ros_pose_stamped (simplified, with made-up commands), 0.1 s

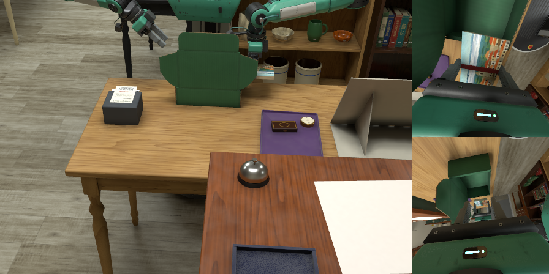R 476 -90 207, -6 70 -71, -99 -10 -1, 49. L 466 245 115, 0 0 -100, -100 -9 0, 87. Base. Camera 2074 331 954, -80 -13 -58, -16 99 0
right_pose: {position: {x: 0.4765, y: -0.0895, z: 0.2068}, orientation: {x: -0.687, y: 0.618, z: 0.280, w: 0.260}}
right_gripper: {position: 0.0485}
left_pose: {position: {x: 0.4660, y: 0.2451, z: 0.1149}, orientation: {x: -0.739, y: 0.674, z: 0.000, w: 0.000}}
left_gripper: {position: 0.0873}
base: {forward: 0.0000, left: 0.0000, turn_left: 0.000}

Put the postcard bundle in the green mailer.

right_pose: {position: {x: 0.4761, y: -0.0900, z: 0.2073}, orientation: {x: -0.687, y: 0.617, z: 0.280, w: 0.261}}
left_pose: {position: {x: 0.4702, y: 0.1914, z: 0.1141}, orientation: {x: -0.739, y: 0.674, z: -0.001, w: -0.001}}
left_gripper: {position: 0.0777}
base: {forward: -0.0001, left: 0.0000, turn_left: 0.000}
